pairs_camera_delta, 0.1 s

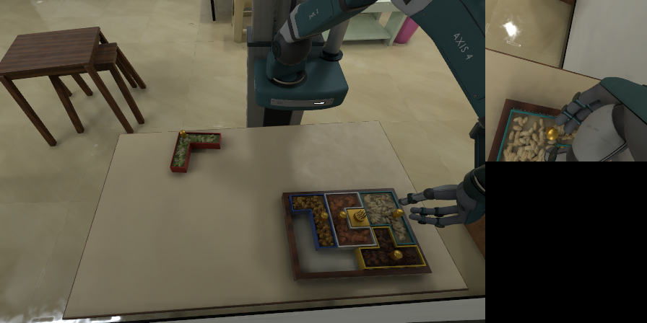R 366 100 497, -53 24 82, 72 63 28, 29, tips 15 24 124, 24 69 126, 7 69 126. Base. Camera 1346, -1 -56 -83

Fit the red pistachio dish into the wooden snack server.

position x=-21 y=-19 z=-14 rotation rx=+0.2 ry=+3.8 rz=+5.4 grip=-1 thumb thumb_x=+0 thumb_y=+0 thumb_z=+0 index index_x=+0 index_y=-1 index_z=+0 middle middle_x=+0 middle_y=+0 middle_z=+0 | base forward=+0 left=+0 turn_left=+0.0
